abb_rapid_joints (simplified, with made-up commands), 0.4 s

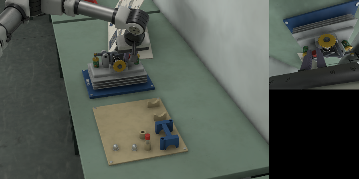R joints -47 99 99 98 110 96 -120, 807 104 975, 18 50 -85, -94 34 0, 14. Torso joints 690. Base. Camera 82 -1001 1695, 47 69 -55, 83 -56 -1
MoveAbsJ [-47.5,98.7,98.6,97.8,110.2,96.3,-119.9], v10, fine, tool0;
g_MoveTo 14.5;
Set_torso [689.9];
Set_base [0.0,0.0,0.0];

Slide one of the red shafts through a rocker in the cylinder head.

MoveAbsJ [-47.5,98.7,98.6,97.7,110.2,96.3,-119.7], v10, fine, tool0;
g_MoveTo 29.5;
Set_base [0.0,0.1,0.0];
